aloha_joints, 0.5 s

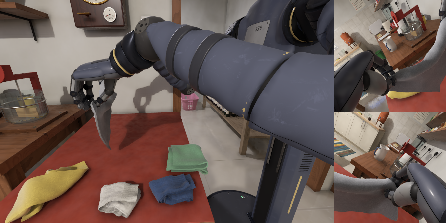R joints 40 12 -29 103 12 -73 27, 648 -57 1051, 38 19 -91, 90 16 41, 0, tips 17 42 123, 22 56 126, 4 54 124, -13 51 121, -27 52 109. L joints 49 52 -48 118 33 -58 51, 595 174 1052, 36 -20 -91, -91 15 -39, 0, tips 17 -43 122, 21 -59 126, 4 -57 125, -12 -52 121, -28 -53 109. Torso joints 734. Base. Camera 417 548 1161, -1 -94 -35, -100 2 -3
[0.854, 0.903, -0.843, 2.052, 0.581, -1.017, 0.889, 0.00, 0.017, -0.043, 0.122, 0.021, -0.059, 0.126, 0.004, -0.057, 0.125, -0.012, -0.052, 0.121, -0.028, -0.053, 0.109, 0.696, 0.205, -0.510, 1.804, 0.218, -1.267, 0.478, 0.00, 0.017, 0.042, 0.123, 0.022, 0.056, 0.126, 0.004, 0.054, 0.124, -0.013, 0.051, 0.121, -0.027, 0.052, 0.109, 0.734, 0.000, 0.000, 0.000]

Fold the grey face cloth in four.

[0.882, 0.706, -0.890, 2.004, 0.383, -1.186, 1.000, 0.00, 0.017, -0.056, 0.116, 0.020, -0.046, 0.121, 0.004, -0.051, 0.122, -0.012, -0.052, 0.121, -0.028, -0.053, 0.109, 0.758, 0.279, -0.477, 1.651, 0.335, -1.133, 0.382, 0.00, 0.017, 0.058, 0.116, 0.020, 0.044, 0.121, 0.005, 0.051, 0.123, -0.013, 0.050, 0.121, -0.027, 0.052, 0.109, 0.735, 0.000, 0.000, 0.000]
